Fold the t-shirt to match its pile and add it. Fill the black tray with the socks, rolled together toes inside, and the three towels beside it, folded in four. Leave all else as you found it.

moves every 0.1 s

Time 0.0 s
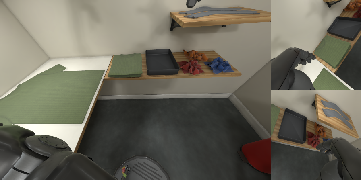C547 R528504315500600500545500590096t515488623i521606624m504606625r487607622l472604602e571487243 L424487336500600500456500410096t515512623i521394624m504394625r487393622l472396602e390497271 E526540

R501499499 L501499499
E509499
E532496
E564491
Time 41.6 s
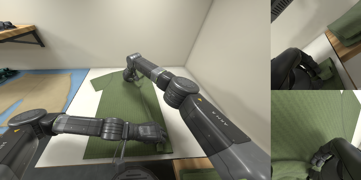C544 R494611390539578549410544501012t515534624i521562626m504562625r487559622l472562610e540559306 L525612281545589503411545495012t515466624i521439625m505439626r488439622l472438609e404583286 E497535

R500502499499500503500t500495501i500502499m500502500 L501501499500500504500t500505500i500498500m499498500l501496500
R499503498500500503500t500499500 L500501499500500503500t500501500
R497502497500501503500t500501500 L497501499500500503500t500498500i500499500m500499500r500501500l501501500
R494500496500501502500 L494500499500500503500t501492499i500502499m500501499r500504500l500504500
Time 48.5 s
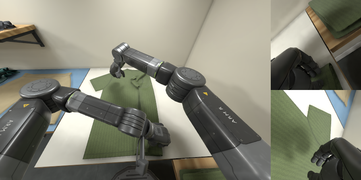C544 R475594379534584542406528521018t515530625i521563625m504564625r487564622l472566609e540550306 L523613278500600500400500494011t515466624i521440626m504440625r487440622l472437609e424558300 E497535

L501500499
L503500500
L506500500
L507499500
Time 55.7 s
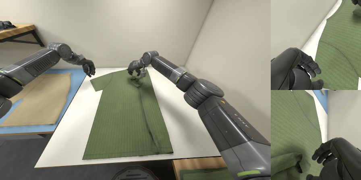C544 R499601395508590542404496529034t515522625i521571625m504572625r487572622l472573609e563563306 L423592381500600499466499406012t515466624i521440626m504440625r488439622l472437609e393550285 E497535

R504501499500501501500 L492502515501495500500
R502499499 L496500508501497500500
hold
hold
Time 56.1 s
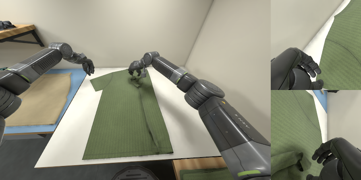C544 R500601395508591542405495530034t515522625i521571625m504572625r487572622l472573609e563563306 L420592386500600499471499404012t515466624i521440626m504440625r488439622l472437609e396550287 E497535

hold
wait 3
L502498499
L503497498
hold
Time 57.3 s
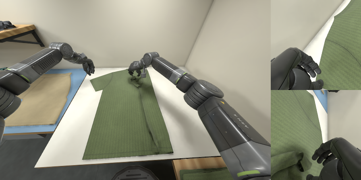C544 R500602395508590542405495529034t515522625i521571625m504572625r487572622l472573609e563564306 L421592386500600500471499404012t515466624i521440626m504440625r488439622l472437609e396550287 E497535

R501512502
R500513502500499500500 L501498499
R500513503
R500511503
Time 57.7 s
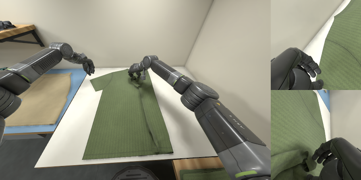C544 R500607397508591542404495529034t515522625i521571625m504572625r487572622l472573609e560566306 L420592386500600500471499404012t515466624i521440626m504440625r488439622l472437609e396550287 E497535

R501510502
R501507501
R501505500
hold
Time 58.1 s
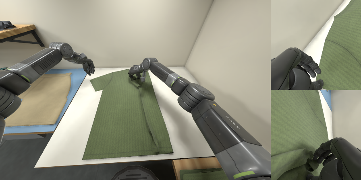C544 R499611398508591542404495529034t515522625i521571625m504572625r487572622l472573609e558568306 L421592386500600500471499404012t515466624i521440626m504440625r488439622l472437609e396550287 E497535

hold
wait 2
Rt500504500i500498500m500497500r500497500l500497500
Rt500506500i500495500m500495500r500494500l500495500
Rt500506500l500495500
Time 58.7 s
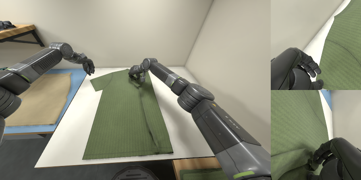C544 R499612398508591542404495529027t515526625i521568625m504568625r487568622l472570609e558568306 L421592386500600500471499404012t515466624i521440626m504440625r488439622l472437609e396550287 E497535

Rt500505500i500495500m500495500r500494500l500495500
Rt500505500i500495500m500495500r500494500l500495500
Rt500504500i500495500m500495500r500494500l500495500
Rt500504500i500495500m500495500r500494500l500495500
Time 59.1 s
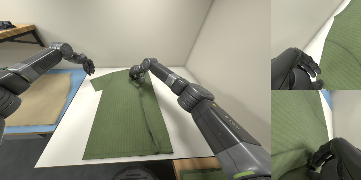C544 R500612398508591542404495529017t515531625i521563625m504563625r487561622l472565609e558568306 L421592386500600500471499404012t515466624i521440626m504440625r488439622l472437609e396550287 E497535

Rt500505500i500495500m500495500r500494500l500495500
Rt500505500i500495500m500495500r500494500l500495500
Rt500505500i500495500m500495500r500494500l500495500
Rt500505500i500494500m500495500r500494500l500495500
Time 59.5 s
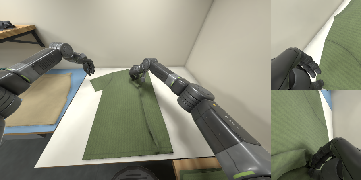C544 R500612398508591542404495529005t515537625i521557626m504556625r487553622l472558609e558568306 L421592386500600500471499404012t515466624i521440626m504440625r488439622l472437609e396550287 E497535

Rt500506500i500494500m500495500r500494500l501495500
Rt500506500i500494500m500495500r500494499l501495500
Rt500507500i500493499m500494500l500495500
Rt500507499i500493498m500494500l500495500
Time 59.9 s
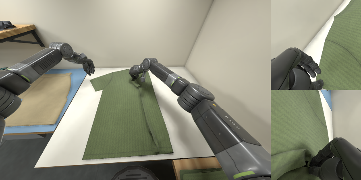C544 R500612398508591542404495529000t515540626i521553626m504551626r487547621l472552609e558568306 L421592386500600500471499404012t515466624i521440626m504440625r488439622l472437609e396550287 E497535

Rt500506498i500494498m500498499
Rt500515496i499490497m501495498
Rt501520493i498488495m501494497
Rt501522493i498487495
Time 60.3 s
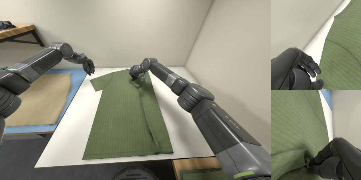C544 R500612398508591542404495529000t515540626i521551626m504549626r487547621l472549609e558568306 L421592386500600500471499404012t515466624i521440626m504440625r488439622l472437609e396550287 E497535

hold
hold
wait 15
R499495498e498495501
R498491498e497493501
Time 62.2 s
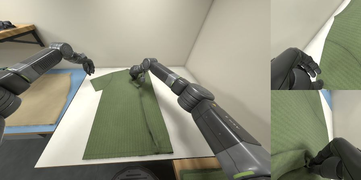C544 R499612398508591542404495529000t515540626i522551626m504549626r487547621l472549609e558567306 L421592386500600500471499404012t515466624i521440626m504440625r488439622l472437609e396550287 E497535

R496487498e496492501
R495485498
R493484498
R493484498500500498500
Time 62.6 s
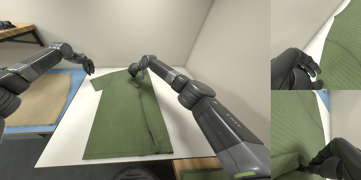C544 R497607398508590542404495529000t515541626i522551626m504549626r487547621l472549609e557564306 L421592386500600500471499404012t515466624i521440626m504440625r488439622l472437609e396550287 E497535

R491485497501500496500
R490485498501500494500
R491487497500500494500
R492488497500500495500
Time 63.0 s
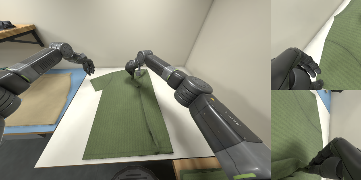C544 R493601398514590542404501528000t515541626i522551626m504549626r487547621l472549609e551559307 L421592386500600500471499404012t515466624i521440626m504440625r488439622l472437609e396550287 E497535

R494492498500501497500
R496494498501500498500
R498496498501500498500
hold
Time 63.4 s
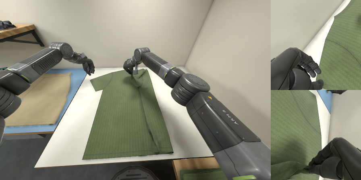C544 R491599398517589543404505529000t515541626i522551626m504549626r487547621l472549609e548557307 L421592386500600500471499404012t515466624i521440626m504440625r488439622l472437609e396550287 E497535

R501499498500500500500
R502499499
hold
hold
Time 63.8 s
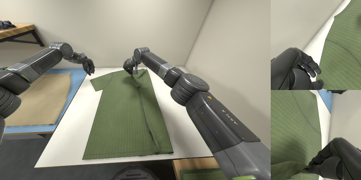C544 R491599398517589543404505529000t515541626i522551626m504549626r487547621l472549609e547557307 L421592386500600500471499404012t515466624i521440626m504440625r488439622l472437609e396550287 E497535

hold
R498499498501501501500
R494499498503502502500
R489501498505502503500
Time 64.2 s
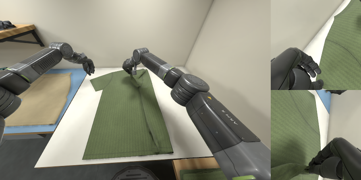C544 R489599398517588544405503530000t515541626i522551626m504549626r487547621l472549609e548557307 L421592386500600500471499404012t515466624i521440626m504440625r488439622l472437609e396550287 E497535

R487502498506502504500
R487503498506503504500
R489503498506503504500
R490504498505503503500
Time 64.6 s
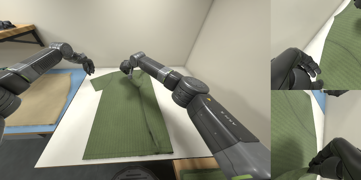C544 R484600398514585551406495534000t515541626i522551626m504549626r487547621l472549609e549560307 L421592386500600500471499404012t515466624i521440626m504440625r488439622l472437609e396550287 E497535

R492505499504502503500
R492507499504501503500
R493510499504501502500
R493512498504502502500
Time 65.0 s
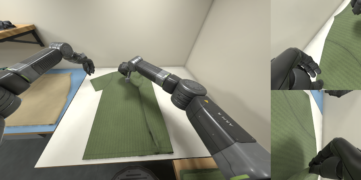C544 R481603398513583554407491535000t515541626i522551626m504549626r487547621l472549609e549563306 L421592386500600500471499404012t515466624i521440626m504440625r488439622l472437609e396550287 E497535

R494512498504502502500
R495512498503501502500
R497511499503501502500e496505499
R498509499
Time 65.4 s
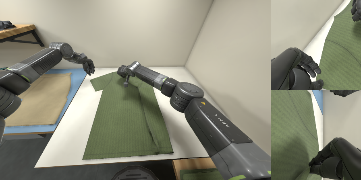C544 R478609399512581558408487537000t515541626i522551626m504549626r487547621l472549609e548566306 L421592386500600500471499404012t515466624i521440626m504440625r488439622l472437609e396550287 E497535

R500506499
R500503498501500501500
hold
hold
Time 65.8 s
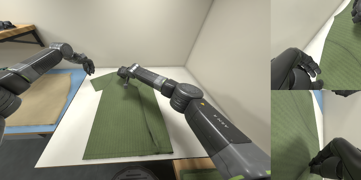C544 R478611399511580559408486537000t515541626i522551626m504549626r487547621l472549609e548567306 L421592386500600500471499404012t515466624i521440626m504440625r488439622l472437609e396550287 E497535

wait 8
R501500499
Rt501515495i499493497m500498498r500504501l499503500
R501500498t500501498i499505500m500508499r500511501l498511501
Rt500488498i499509499m500515499r499521502l499517500
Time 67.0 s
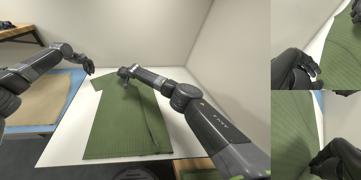C544 R478611399511580559408486537000t514539626i521552626m504552625r487553622l471555610e548567306 L421592386500600500471499404012t515466624i521440626m504440625r488439622l472437609e396550287 E497535

Rt500486498i499516500r500514500l502513500
Rt501486498i500517499m500512500r501508499l501510499
R502495498t500493499i500510499r501504499l501506500
R502490497t500498500i500503500
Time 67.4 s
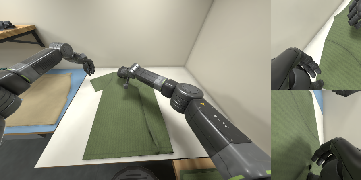C544 R478610398511580559408486537027t515526624i521568625m504567625r488566622l472569609e548567306 L421592386500600500471499404012t515466624i521440626m504440625r488439622l472437609e396550287 E497535

R501484495
R501480493
R502475491
R502474490
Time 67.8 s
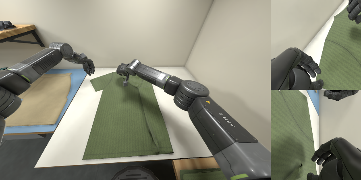C544 R478603396511580559408486537027t515526624i521568626m504568625r488568622l472569610e552564306 L421592386500600500471499404012t515466624i521440626m504440625r488439622l472437609e396550287 E497535

R501481493
hold
hold
hold
hold
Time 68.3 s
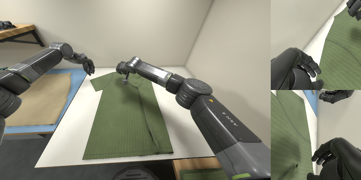C544 R478600395511580559408486537027t515526624i521568626m504568625r488568622l472569610e553562307 L421592386500600500471499404012t515466624i521440626m504440625r488439622l472437609e396550287 E497535

R501495490498498500500 L500498499t500506500i500494500m500494500r500495500l500494500
R501491480496495500500 L499499500500499501500t500507500i500493500m500493500r500493500l500493500
R500486470493491500500 L499499501
R499484464492489500500e518491500 L498499502501499501500
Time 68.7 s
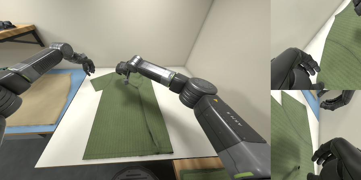C544 R478597389508583555406488532027t515526624i521568626m504568625r488568622l472569610e558561307 L420593386499600499471499404024t515472624i521434626m504434625r488433622l472431609e397550288 E497535

R498483460491488500500e517490500 L497499502501499501500
R498485459490488500500 L497500502501498501500
R497486460489488500500 L498500501500498501500
R497486462490488500500 L498500502
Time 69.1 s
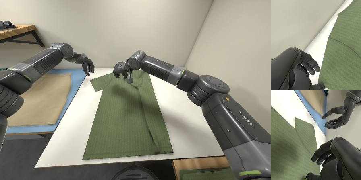C544 R476592373499589545402491517027t515526624i521568626m504568625r488568622l472569610e565558306 L418593388498600500474500404025t515473624i521433626m504433625r487432622l472430609e397550288 E497535

R497488462490488500500 L498499502500499501500
R497490462490488500500 L498500501501498501500
R496492462490488500500 L498500501
R496494463490488500500e501500500 L498500501
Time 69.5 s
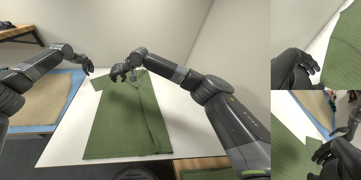C544 R474588360494594534400492504027t515526624i521568626m504568625r488568622l472569610e567558306 L417593389497600501475500403025t515473624i521433626m504433625r487432622l472430609e398551289 E497535

R495497464492487499500e499500500 L499500502500499501500
R495498465494486498500e497500501 L499500502501498501500
R494498464495486497500 L498500501
R493499463495486496500 L498500501501499501500
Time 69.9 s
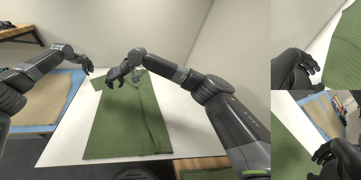C544 R471587343490597522401494484027t515526624i521568626m504568625r488568622l472569610e567557306 L416594390496600501477500403025t515473624i521433626m504433625r487432622l472430609e399551289 E497535

R492498464496486496500 L498499501500499501500
R492499464496486497500 L499500501500499501500
R492500465496486497500 L499500501501498501500
R492500465496485496500 L500501501
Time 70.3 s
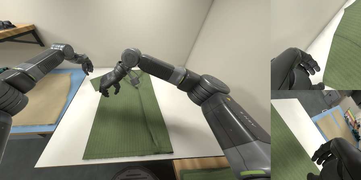C544 R468587329492598515406497465027t515526624i521568626m504568625r488568622l472569610e564558307 L415595391495600502479501402025t515473624i521433626m504433625r487432622l472430609e400551290 E497535

R491499466496485496500e485498501 L500501500
R491499466496486496500e484497501 L499501500500499500500
R491500467496486497500e483499501 L499501501500498501500
R491500467496486497500 L499501501
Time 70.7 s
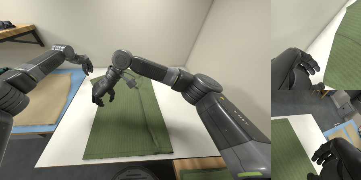C544 R464588316494599509415500447027t515526624i521568626m504568625r488568622l472569610e558557307 L414596392495600502481501402025t515473624i521433626m504433625r487432622l472430609e400551290 E497535

R491500468496486497500 L500501501501499501500
R491500468496486496500 L499501501
R491501469496486496500 L499501500501499501500
R491500469496485496500 L499501501501498501500
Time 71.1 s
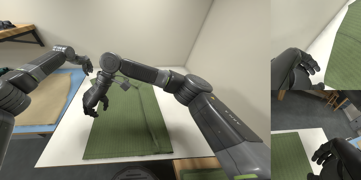C544 R460588303498600502427500432027t515526624i521568626m504568625r488568622l472569610e550558307 L414597393493600503482501402025t515473624i521433626m504433625r487432622l472430609e401552290 E497535

R491501471498485498500e478500497 L499502501
R491503471499485499500e481496497 L499502501
R492506472499485500500e484492498 L499502500501499501500
R492508472499485500500e483492498 L500504500501498501500
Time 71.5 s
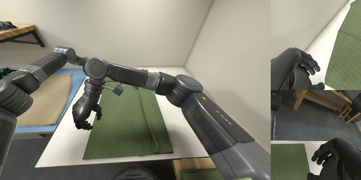C544 R456590292500600500443500418027t515526624i521568626m504568625r488568622l472569610e542557306 L413598394493600503484502401025t515473624i521433626m504433625r487432622l472430609e401552291 E497535

R491511473499485501500e483492497 L499504500501498501500
R491513474500485501500e481493496 L499504501501498501500
R491515475500485501500e480495495 L499504500
R492516476499486500500e478502494 L500505500500499501500
